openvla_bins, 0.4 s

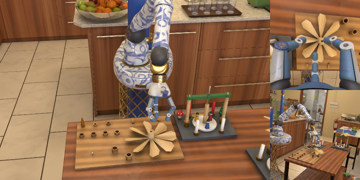R 100 113 1259, 0 99 17, -95 -5 32, 51, tips 0 -34 147, 29 17 146, -29 17 147. Base. Camera 901, 0 -84 -53

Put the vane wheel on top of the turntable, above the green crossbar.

104 147 132 126 158 132 93 128 128 128 128 128 128 128 128 128 128 128 128
